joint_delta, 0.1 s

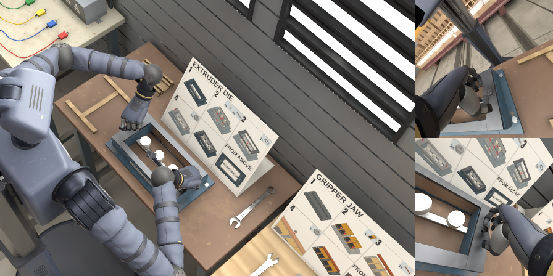R joints 13 49 -42 129 11 -81 65, 425 -198 920, 0 0 -100, 99 -14 0, 5, tips 7 33 106, 19 61 109, 7 45 63, -10 43 56, -22 42 51. L joints 61 23 -74 84 98 -103 -107, 425 96 948, 0 -1 -100, 98 22 0, 16, tips 17 -25 107, 17 -69 108, 6 -43 74, -10 -40 66, -21 -39 60. Torso joints 798. Base. Camera -144 -776 2677, 37 33 -87, 74 -67 6

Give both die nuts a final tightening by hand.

R499464501497458430544495t517522486i503480487m500499500r500500500l501499501 L499502501499500500496500t500500500i500500500m500500500r500500500l500500500 B500500499
